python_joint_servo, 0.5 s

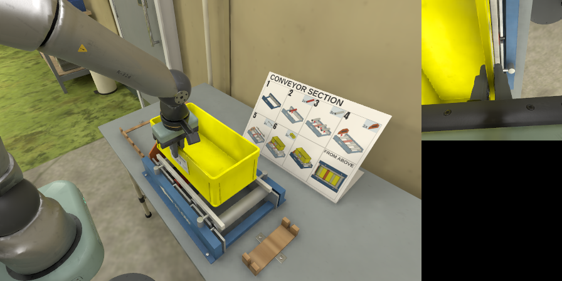R joints 54 16 51 125 -1 46 -94, 420 -11 205, -1 20 -98, -100 -2 1, 7. Torso joints 538. Base. Camera 227 -476 657, 42 63 -65, 80 -60 -6
arm.servo_j([0.943, 0.281, 0.895, 2.180, -0.019, 0.809, -1.642])
arm.gripper.move(0.007)
torso.move(0.538)
base.move(0.000, 0.000, 0.000)

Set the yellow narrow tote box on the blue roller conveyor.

arm.servo_j([0.938, 0.302, 0.882, 2.201, -0.035, 0.751, -1.643])
arm.gripper.move(0.000)
